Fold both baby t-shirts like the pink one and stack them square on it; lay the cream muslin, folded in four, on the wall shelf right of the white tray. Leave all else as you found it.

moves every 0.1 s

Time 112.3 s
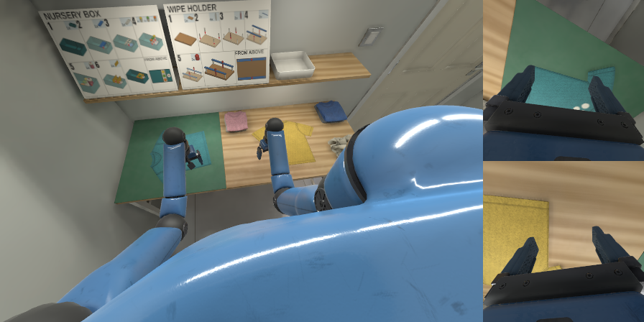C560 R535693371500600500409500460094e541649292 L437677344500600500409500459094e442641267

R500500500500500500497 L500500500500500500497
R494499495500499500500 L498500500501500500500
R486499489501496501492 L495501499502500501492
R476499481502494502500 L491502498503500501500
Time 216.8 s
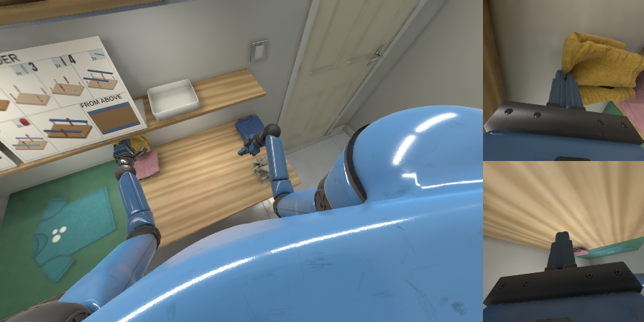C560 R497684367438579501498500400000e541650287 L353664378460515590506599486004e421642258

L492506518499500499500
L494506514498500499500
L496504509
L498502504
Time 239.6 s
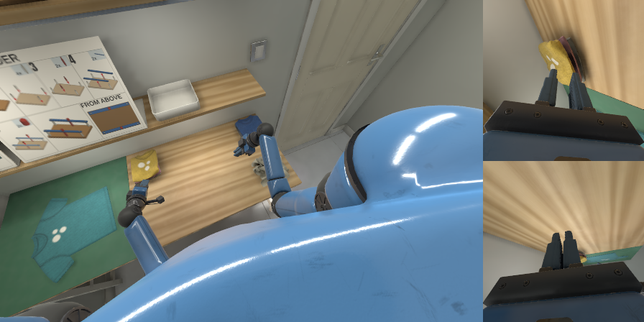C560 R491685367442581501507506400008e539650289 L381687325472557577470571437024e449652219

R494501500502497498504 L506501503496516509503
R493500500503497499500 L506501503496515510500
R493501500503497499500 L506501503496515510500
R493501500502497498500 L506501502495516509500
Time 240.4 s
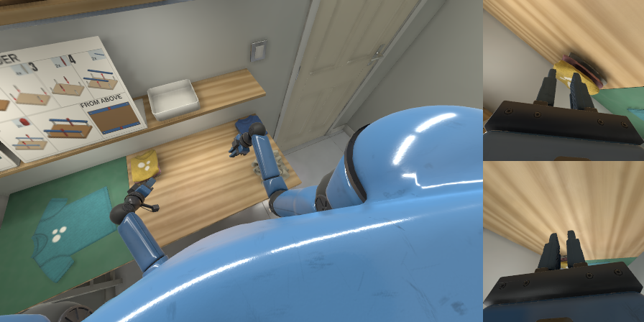C560 R485687367447585502519513403016e537649290 L387688328494562578423546456027e445652223

R494501499502497499505 L506501503496515509505
R494501500502497498500 L506501503496516510500
R493501501502496498500 L506501503495516509500
R493501500502496498500 L506501503495515509500
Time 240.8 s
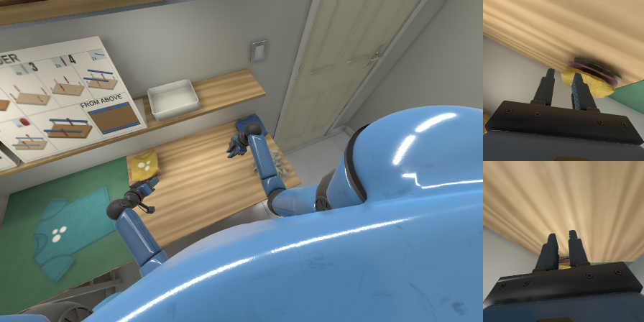C560 R482687367449586501524516404021e536649291 L389688329503567574409532474032e442652227

R493501500503497498504 L506501503496515509500
R493501500503497499500 L506501503496515509500
R493501500502497499500 L506501503496515510503
R493501500502497498500 L506501502496515510500
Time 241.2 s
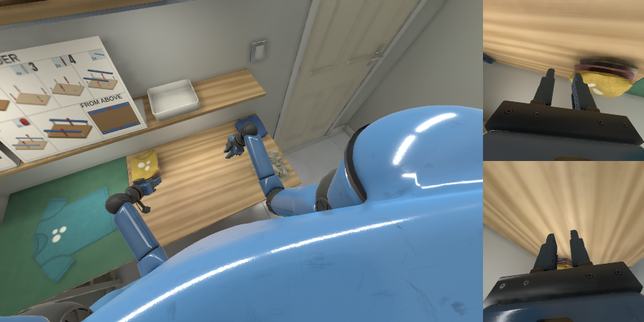C560 R478688367451587502529519406025e535649292 L392689331509573568401516495032e439652230

R493501500502496498504 L505501503496515509504
R493501500502496498500 L506501503496516509500
R493501500503497498503 L506502503495516510506
R493501500503497499500 L506501503495515510500
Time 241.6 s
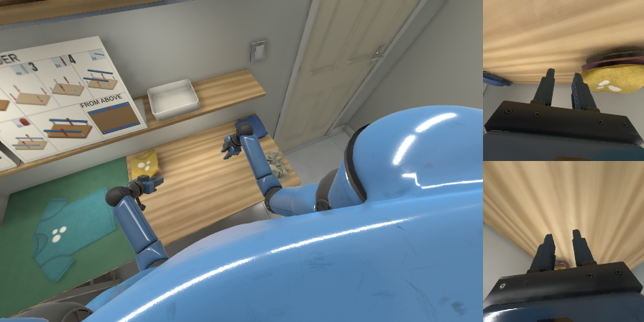C560 R476689367453588503534521408032e533648292 L394690332513578561401504516032e437651234

R493501500502497499500 L506501503496515509507
R494501500502497498500 L506501503496515509500
R494501500503496498504 L506501503496515509500
R493501500503496498500 L506501503496515509500
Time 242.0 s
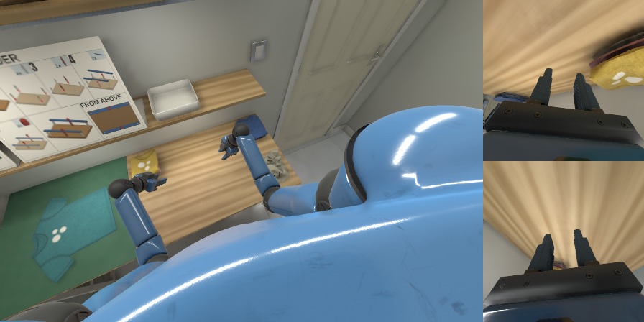C560 R472689367456590504541524412036e532648293 L397691333515584552409490541039e435651238

R493501500502497499500 L505501503496515510500
R493501500502497499500 L506501502495516510500
R493500500502497498504 L506501502495515509503
R493500500502497498500 L506500503496515509500
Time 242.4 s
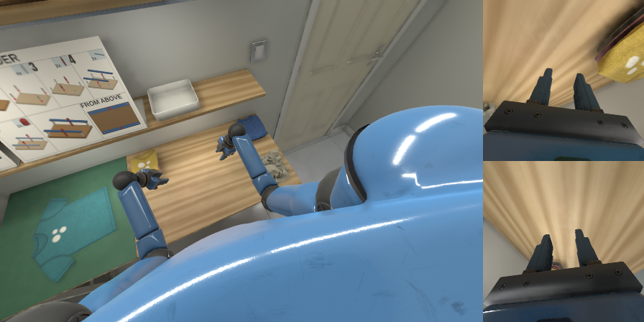C560 R469690367457590504545525414040e530647294 L399691334513589544422482560039e433650242

R493501501502497498503 L506501503496515510505
R493501501503496498500 L506501503496515510500
R493501500503496499500 L506501503496515509500
R495501499502498499500 L504501502497512507500
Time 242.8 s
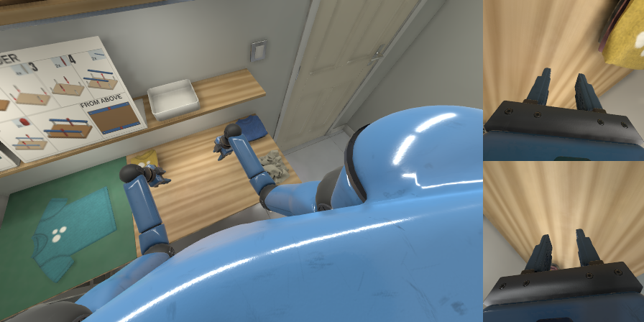C560 R466690368460591506550527418043e528647295 L402692336509593535444476579044e433649245

R497500500501499499500 L503500501498508504500
L502500501499504502500
hold
R500500499
hold
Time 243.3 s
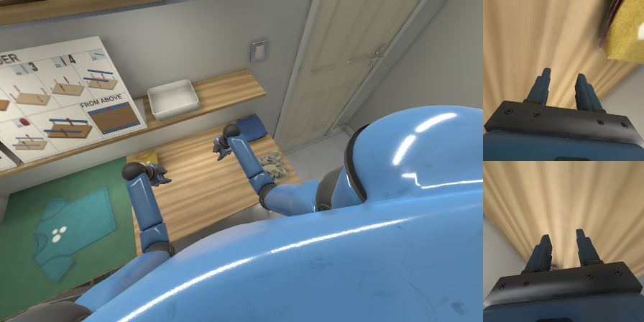C560 R465690368460592506551527418043e528647295 L403692336508594533449476582044e433649246

hold
B500503500
B500508500
B500514500
R498500499 B500519500
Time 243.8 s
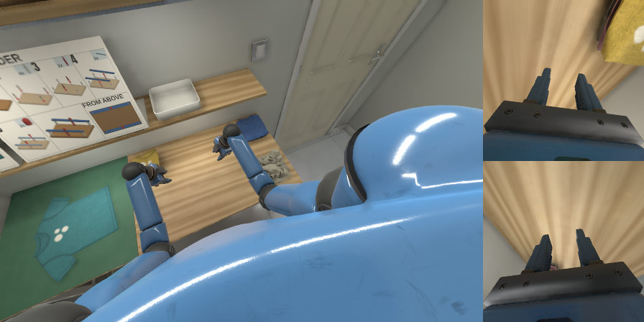C560 R465690367460591506551527418043e526647295 L402692336508594533449476582044e432649246

B500524500
B500530500
B500535500
B500539500
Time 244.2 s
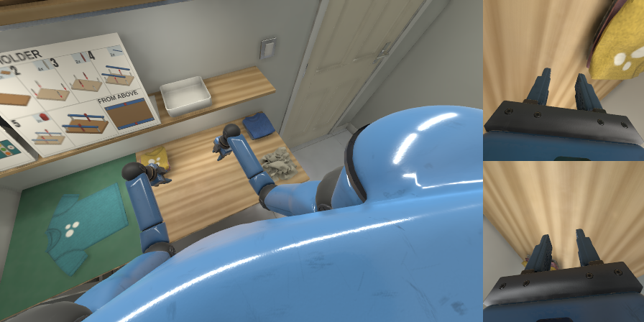C560 R465690368460592506551527418043e527647295 L403692336508594533449476582044e433649246

B500542500
B500546500
B500550500
B500554500
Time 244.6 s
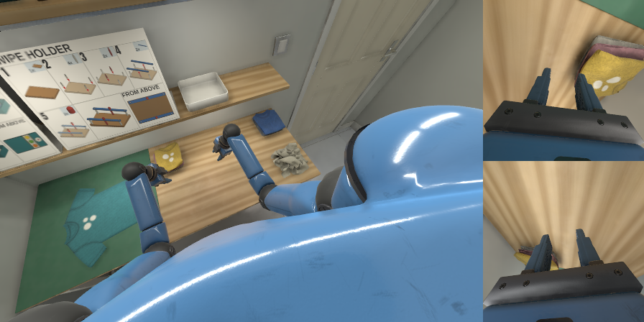C560 R465690368460592506551527418043e527647295 L403692336508594533449476582044e433649246

B500556500
B500558500
B500560501
B499562501
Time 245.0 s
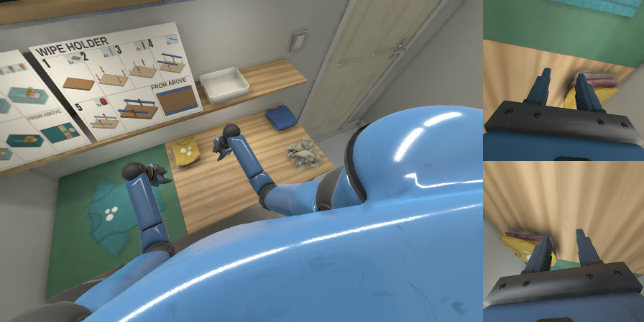C560 R465690368460592506551527418043e527647295 L403692336508594533449476582044e433649246

B499562500
B500562500
L500499499 B500562500
B500562500
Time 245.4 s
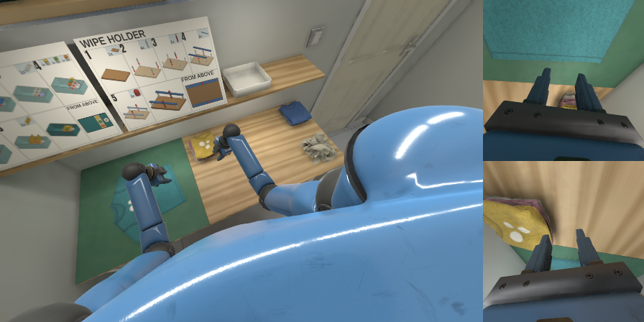C560 R465690368460592506551527418043e528647295 L403692336508594533449476582044e433649247

B500561500
B500559500
B500557500
B500554500
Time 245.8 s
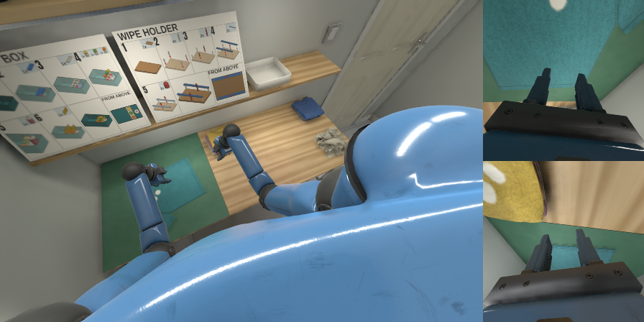C560 R466690368460592506551527418043e528647295 L403692336508594533448476582044e434649246

B500551500
B500548500
B500544500
B500539500
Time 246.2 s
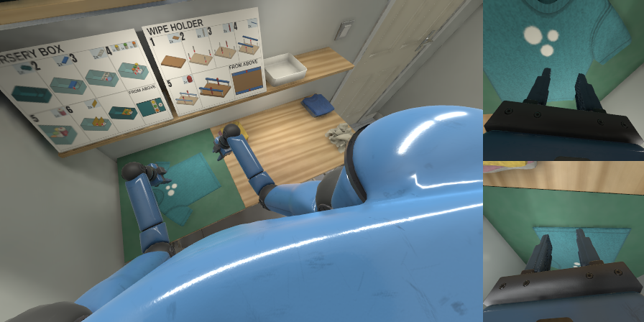C560 R466690368460592506551527418043e528647295 L403692336508594533448476582044e434649246

B500535500
B500531500
B500526500
B500520500
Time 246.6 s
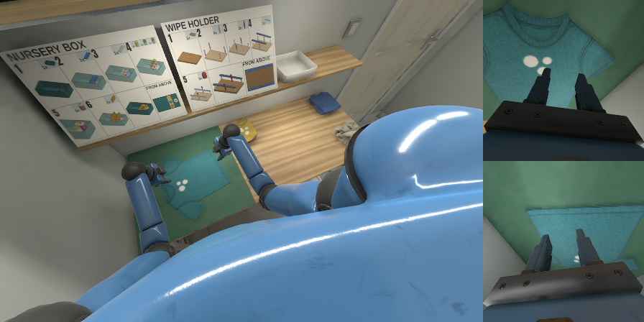C560 R466690368460592506551527418043e528647295 L403692336508594533448476582044e434649247

B500515500
B500510500
hold
hold
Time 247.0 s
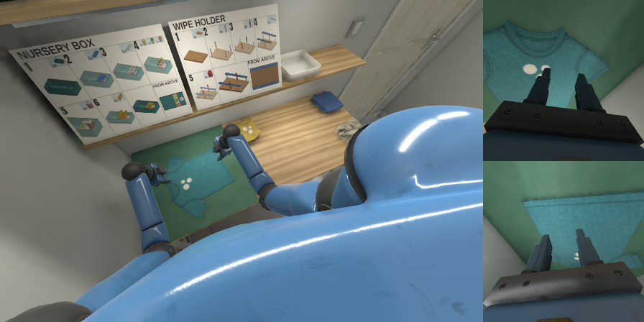C560 R466690368460592506551527418043e528647295 L403692336508594533448476582044e434649247

hold
hold
hold
hold
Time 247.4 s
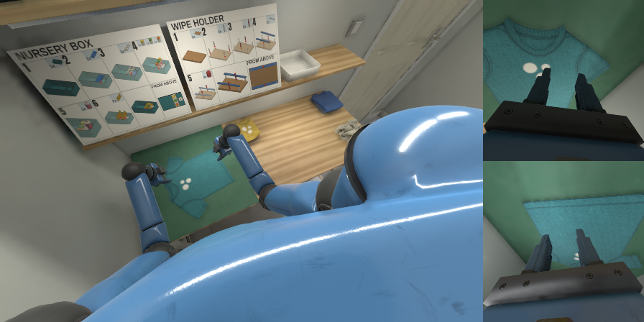C560 R465690368460592506551527418043e527647295 L403692336508594533449476582044e433649246

R496503503499500499500 L497502501499500499500
R494507507497500499500 L495504504497500499500
R491511512496500498500 L493508506495500498500
R490515514495500498500 L493512507494500497500
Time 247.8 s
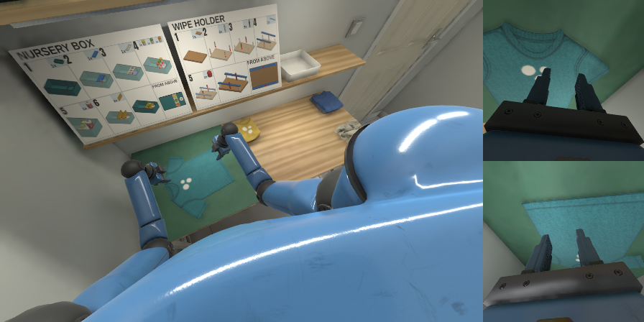C560 R463694371462592502551523417043e525644300 L401694338510595529448480583044e431647251

R489516514494500498500 L493514507493500497500
R491517513494500497500 L493515506493500497500
R493516511495500497500 L494515506494500497500
R494517510495500497500 L496516505495500498500
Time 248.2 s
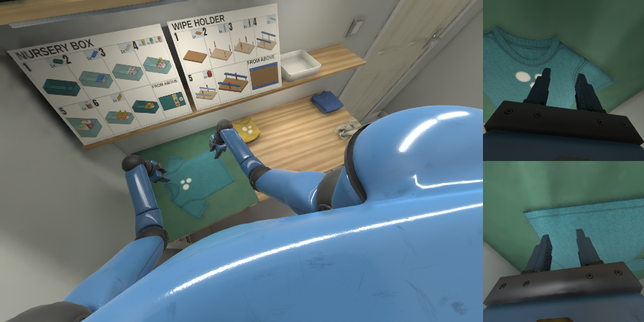C560 R459701376466594494552514416043e519637311 L398701341515597519447491585044e427643259

R495517510493500497500 L497518505495500498500
R496517509492500497500 L498520505495500498500
R497515507494500497500 L498517504496500499500
R499511504496500497500 L499512503498500499500
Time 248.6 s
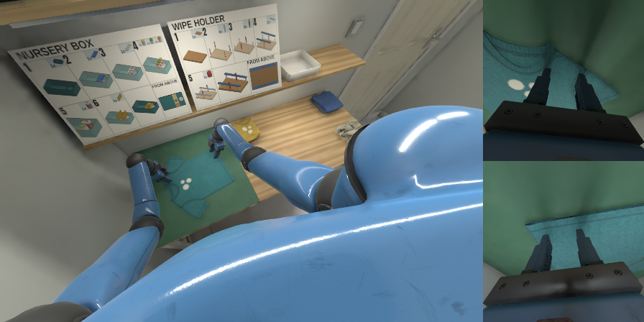C560 R457709380470594484553502415043e511624325 L397709343517598512447499585044e423639266

L500506501
hold
R501500498500500500500
hold
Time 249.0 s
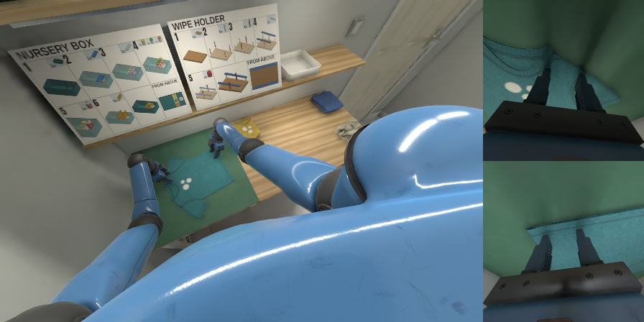C560 R457710381471594482553500415043e509620329 L397711343518598511447500585044e422639267

hold
hold
hold
L500500500
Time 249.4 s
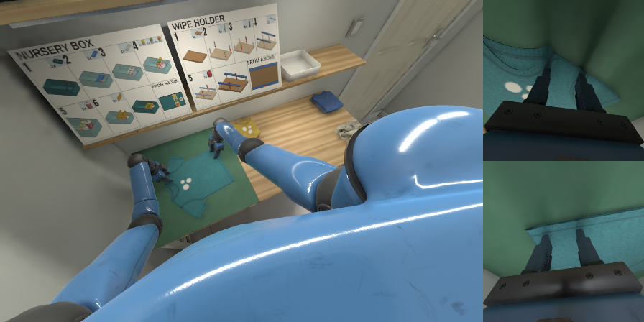C560 R457710381471594482553500415043e509620328 L397711343518598511447500585044e423639267

R501501499 L500501499
L500503499
R500501500 L500504500
L500503501
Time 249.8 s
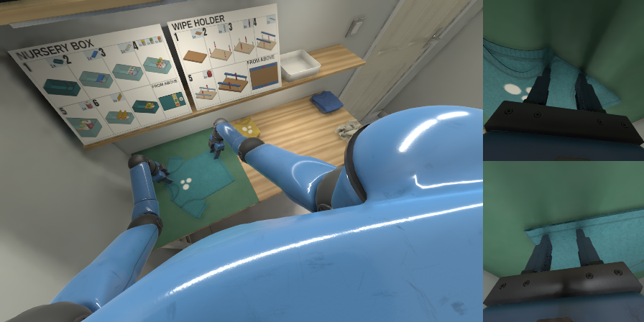C560 R457711381471594482553500415043e509619329 L397712343518598511447500585044e422638267

R500501500 L500502500
L500502500
R500501500
R500501500
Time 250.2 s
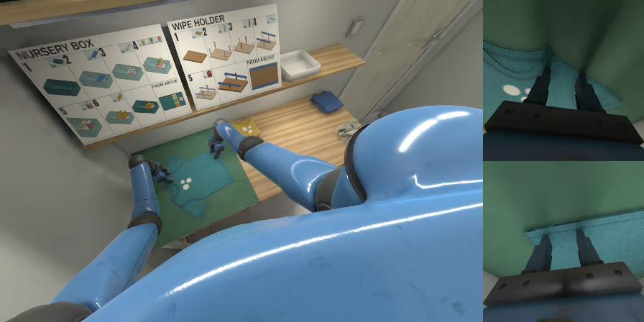C560 R457711381471594482553500415043e508618330 L397713343518598511447500585044e422638268

R500501500 L500502500
R500502500
L500502500
hold
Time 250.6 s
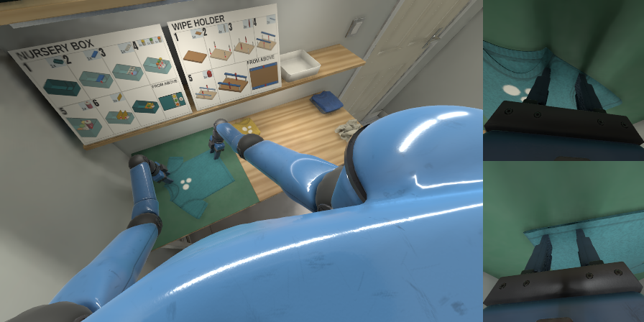C560 R457712381471594482553500415043e508617331 L397713343518598511447500585044e422638268

hold
R500501500500500500492 L500503500500500500492
R500502500
L500502500500500500491
hold
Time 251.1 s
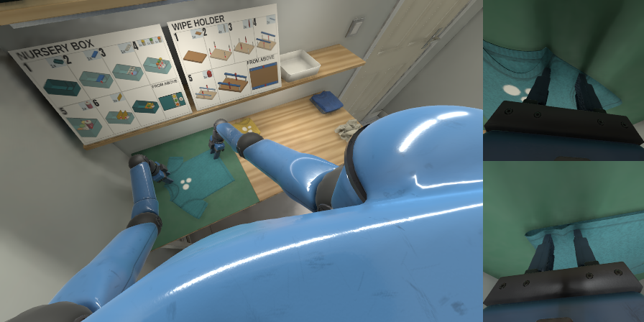C560 R457712381471594482553500415036e507616332 L397713344518598511447500585044e422638268

R500502500 L500503500
hold
R500501499500500500495 L500503500500500500496
R500502500
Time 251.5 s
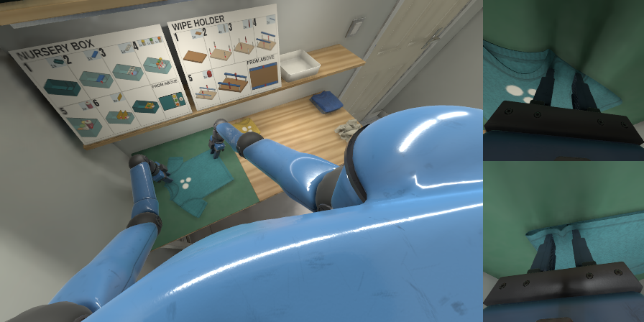C560 R457712381471594482553500415031e507617331 L397713344518598511447501585033e422638268

hold
hold
hold
hold
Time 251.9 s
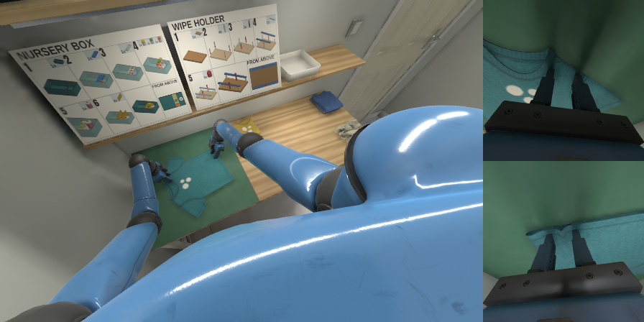C560 R457712381471594482553501415031e507616332 L397713344518598510447501585032e422638269

L500502500501500501493
hold
L499503501500500500500
hold
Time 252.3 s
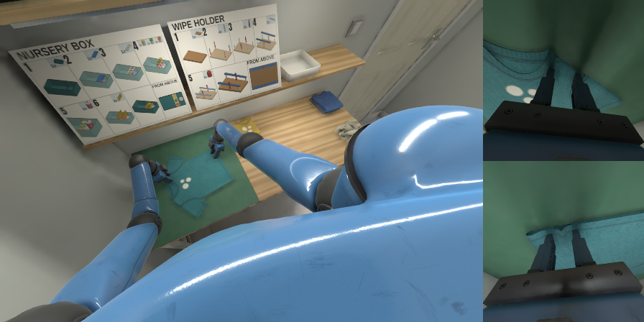C560 R457712381471594482553501415031e507616332 L397713344518598511447500585027e422638268

L500503500500500500504
L500503500
L500503500500500500496
hold
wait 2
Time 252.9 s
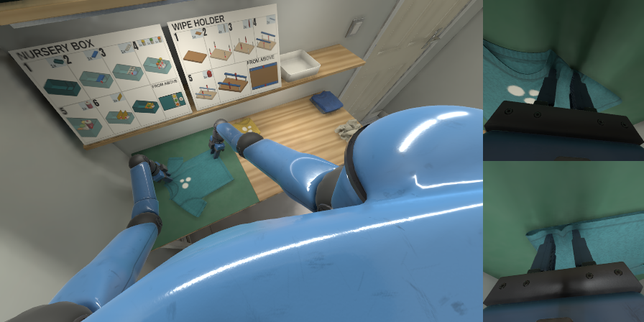C560 R457712381471594482553500415031e507616332 L397713343518598511447501585023e422638268

hold
hold
L499503501501500500494
hold
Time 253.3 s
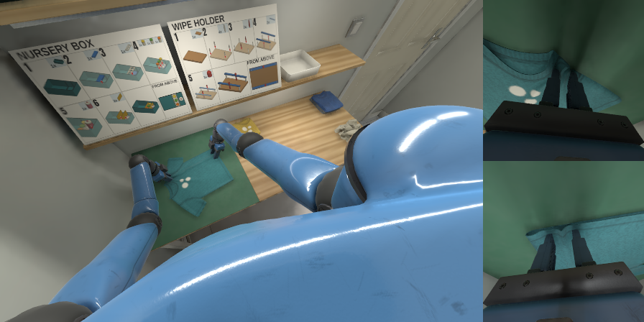C560 R457712381471594482553500415031e507616332 L397713344518598511447500585017e422638268

hold
hold
L500503500500500500495
hold
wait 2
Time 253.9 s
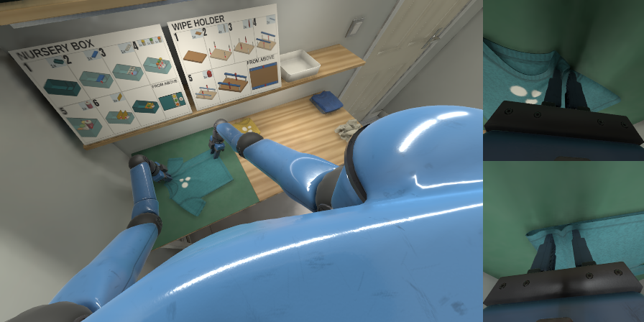C560 R457712381471594482553500415031e507616332 L397713343518598511447500585013e422638268

L499503501500500500496
hold
hold
L500503500
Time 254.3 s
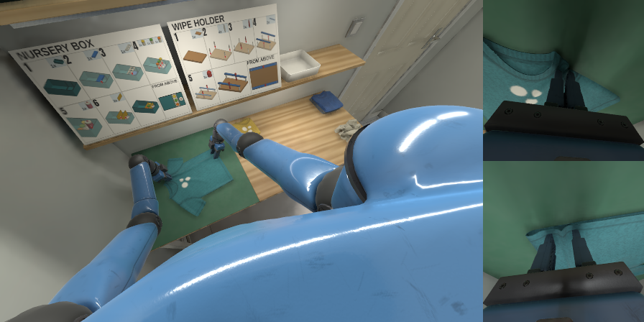C560 R457712381471594482553501415031e507616332 L396713344518598511447500585008e422638268

L500503500500500500497
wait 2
L500504500
hold
L500503500500500500490
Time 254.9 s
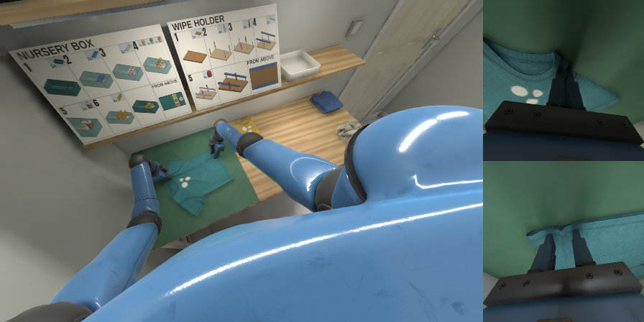C560 R457712381471594482553501415031e507616332 L397713344518598511447500585004e422638268

hold
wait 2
L499504501
hold
hold
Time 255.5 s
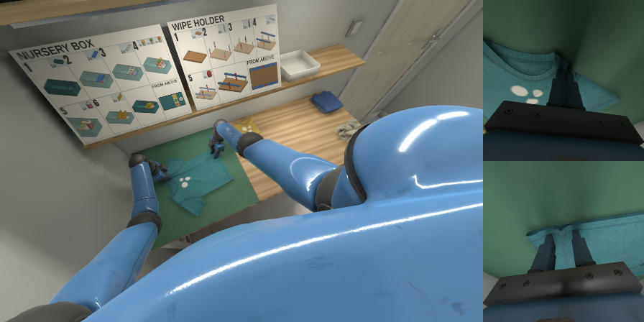C560 R457712381471594482553501415031e507616332 L396713344518598511447501585004e421638269

L500503500
hold
hold
hold
R500501501
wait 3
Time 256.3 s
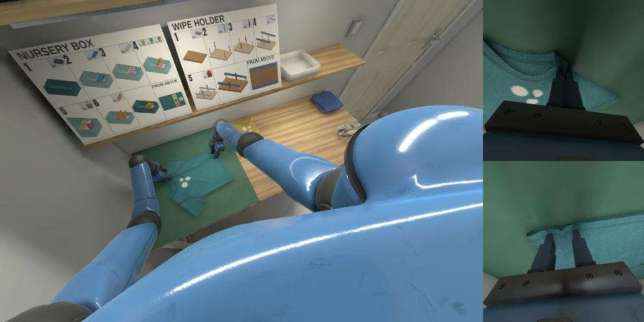C560 R457712381471594482553500415031e507615332 L397713343518598511447500585004e422638268

R500501501500500500513
hold
hold
hold
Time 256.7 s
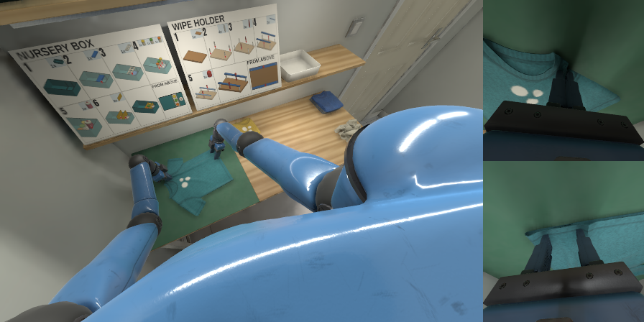C560 R457712381471594482553500415044e507615332 L397713343518598511447500585004e422638268

hold
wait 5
R499498500501500501500
R500493498503501501500
R501492497503507502500
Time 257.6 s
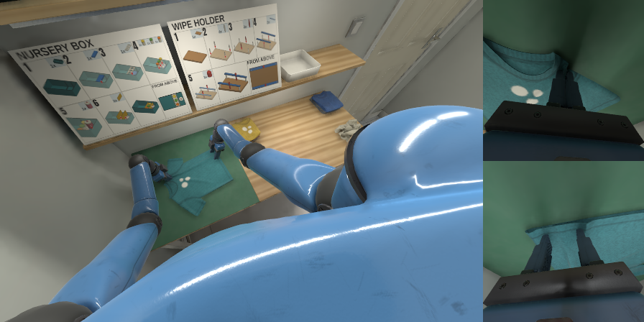C560 R457710380469594486551503414044e510623326 L397713343518598511447501585004e422638268

R501492499501513502500
R500493500499516502500
R499494501499517503500
R499496501498517503500
